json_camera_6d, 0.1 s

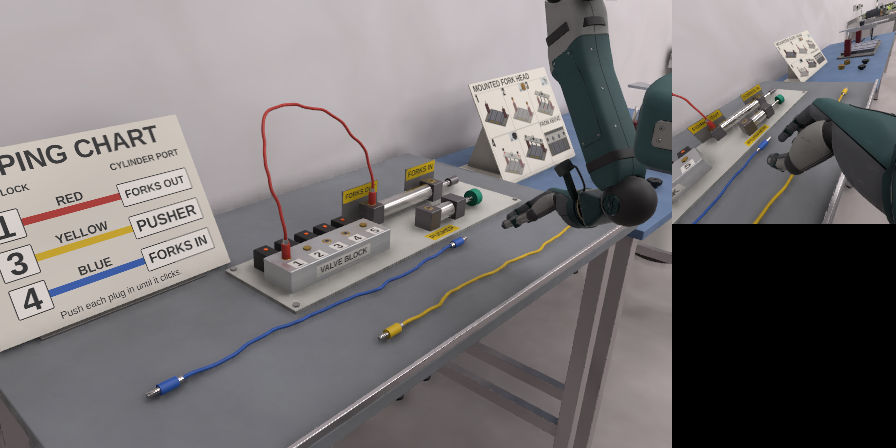R 320 -8 1125, -77 36 53, 43 -32 84, 13, tips 15 27 125, 16 67 126, 6 43 74. Base. Camera 1403, 1 -91 -41
{"arm": {"position": [0.320, -0.008, 1.125], "rotation": [-0.478, -0.873, -0.090, 0.431, -0.323, 0.843], "gripper": 0.013, "thumb": [0.015, 0.027, 0.125], "index": [0.016, 0.067, 0.126], "middle": [0.006, 0.043, 0.074]}, "base": [0.000, 0.000, 0.000]}

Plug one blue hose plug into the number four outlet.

{"arm": {"position": [0.320, -0.009, 1.127], "rotation": [-0.479, -0.873, -0.089, 0.432, -0.323, 0.842], "gripper": 0.013, "thumb": [0.015, 0.027, 0.125], "index": [0.016, 0.067, 0.126], "middle": [0.006, 0.043, 0.074]}, "base": [-0.014, 0.000, 0.033]}
